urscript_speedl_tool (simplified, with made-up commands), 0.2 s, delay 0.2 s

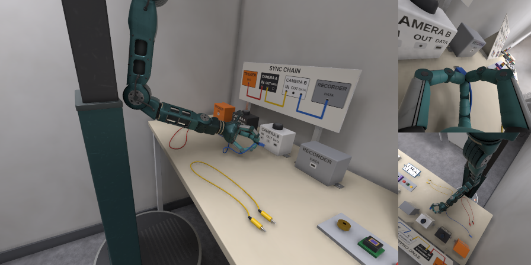R 250 309 656, 86 20 -46, -43 -18 -89, 5, tips 0 -9 134, 10 6 137, -11 7 138. Base. Camera 377, 2 38 92, 100 -4 0

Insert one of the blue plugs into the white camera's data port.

speedl(in_tool([-0.010, -0.071, 0.063, 0.03, 0.02, 0.02]), a=5)
rq_move(255)
set_thumb([0.000, 0.000, 0.000])
set_index([0.000, 0.000, 0.000])
set_middle([0.005, -0.005, -0.002])
set_base([0.000, 0.000, 0.00])
